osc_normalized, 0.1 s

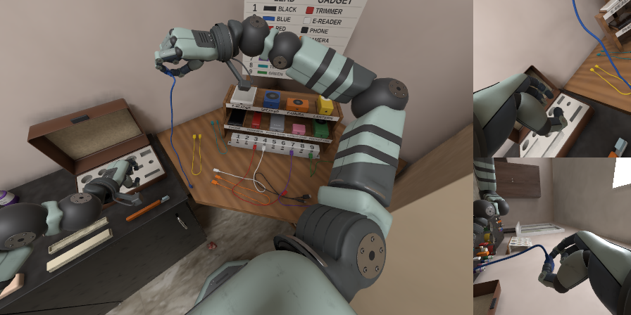R 486 -119 1281, 49 69 -53, -32 71 63, 6, tips 14 25 91, 15 50 92, 6 38 52, -9 36 47. L 521 51 998, 31 -28 -91, -87 31 -39, 11, tips 14 -22 91, 14 -56 92, 6 -36 62, -9 -34 55. Base. Head -35 52. Camera 117 -43 1437, 51 -35 -78, -57 -82 0

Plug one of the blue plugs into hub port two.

[-0.026, -0.122, 0.001, -0.024, 0.008, 0.021, 1.00, 0.000, 0.000, 0.000, 0.000, 0.000, 0.000, 0.000, 0.000, 0.000, 0.000, 0.000, 0.000, 0.000, 0.000, 0.000, 0.000, 0.000, 0.000, 0.70, 0.000, 0.000, 0.000, 0.000, 0.000, 0.000, 0.000, 0.000, 0.000, 0.000, 0.000, 0.000, 0.000, 0.000, 0.000, 0.000, 0.000]
